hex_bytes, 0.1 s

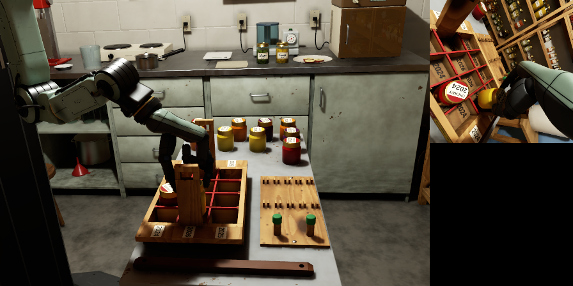R -70 400 755, 9 93 -36, 97 0 24, 27, tips 20 25 148, 20 87 150, 8 54 75, -13 52 67. Base. Camera 531, -2 38 92, 100 5 0

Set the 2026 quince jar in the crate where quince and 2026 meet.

821803830800800800E56800800800800800800800800800800800800800800800
